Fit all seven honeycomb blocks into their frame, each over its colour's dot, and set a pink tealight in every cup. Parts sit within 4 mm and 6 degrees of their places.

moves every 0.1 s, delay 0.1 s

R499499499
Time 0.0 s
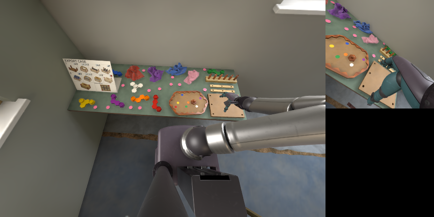C565 R611677340500600500501500600096t515488623i521606624m504606625r487607622l472604602e600551269

hold
Ri501500500r500489501l500498501
R499500500i502500500m501500500r500458494l502476507
Rm502500500r502436467l506446496
Rm502500500r503448447l507438468
Ri501500500r502476454l504461454
Rr501496475l501488464
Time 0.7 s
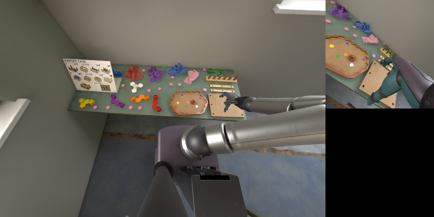C565 R611677340500600500501500600096t515488623i523606624m506606625r490540582l478542588e600551269

Rl500500483
Rt500501500i500499500m500499500r500500496l501500495
R499492499t500512501i500485501m500488500l501500496
R499481499i500485501l501500498
R492476512500497500500t500514501i500487500m500488500
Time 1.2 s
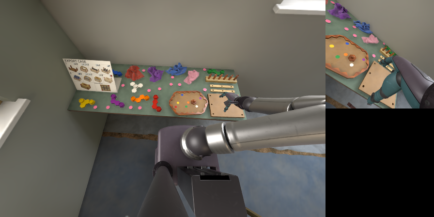C565 R611676340500600500501500600089t515494624i524597626m506600625r490540566l479539560e597549270

R481480531500494500500t500512500i500489500m500488500
R475488543500492500500t500512500i500495500m500488500
R476494542500492500500t500506500i500495500m500494500
R483498529500494500500t500505500i500497500m500495500
R490499515t500505500i500496500
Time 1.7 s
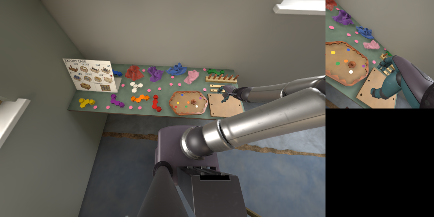C565 R604670353500600500492500600059t515510624i523584625m506584625r490540566l479539560e591545281

Rt501517498i500491499m500491498r500500498l500500498
Rt500506500i500496500m500496500r500500499l500500499
Rt500496500i500502500m500501500r500500501l500500501
Rl500500501
Ri500503500
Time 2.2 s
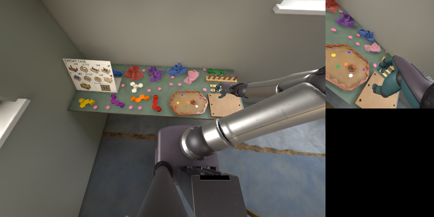C565 R603670356500600500490500600049t515516624i524580625m506580625r490540565l479539559e591545283

Rt500498500
R500499498
hold
hold
hold
hold
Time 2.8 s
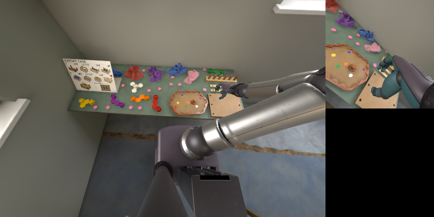C565 R603670356500600500490500600054t515512624i524581625m506582625r490540566l478539560e591545282

B501502500
B502508500
B504517499
B506527498
B508535498
B510542498
